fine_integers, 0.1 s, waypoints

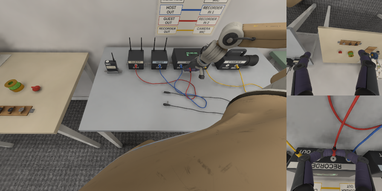R 370 -530 35, 39 -22 -89, 48 88 0, 5, tips 0 -11 130, 0 10 131. L 410 420 199, 47 -17 -87, 35 94 0, 126, tips 0 75 146, 0 -74 147. Base. Head -29 57. Camera 79 -35 524, 47 -27 -84, -49 -87 0
37037,-52984,3475,6668,26028,-1572,493,0,-1112,13010,0,1041,13066,41041,41988,19922,4626,25852,-1238,12610,0,7456,14601,0,-7408,14653,0,0,0,-5139,9991

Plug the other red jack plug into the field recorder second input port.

38333,-53681,3527,6691,26122,-1548,0,0,-301,12508,0,-256,12260,40998,42032,19918,4629,25854,-1233,12610,0,7458,14600,0,-7410,14652,26,67,4,-5069,9921
